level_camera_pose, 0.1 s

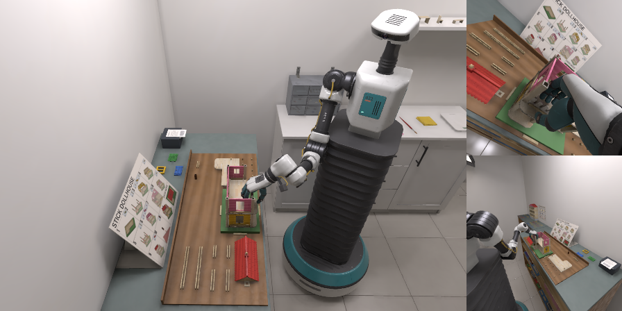R 89 962 865, -7 100 -1, -100 -7 -4, 28, tips 15 26 124, 21 69 125, 5 69 124, -12 72 122, -28 73 109. Base. Camera 1119, 0 63 77, 100 0 0
R522741466493600499400493496028t500500500i500500500m500500500r500500500l500500500 B500500500

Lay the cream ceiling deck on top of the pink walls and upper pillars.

R522740466493600499400493496030t500498500i500501500m499501501
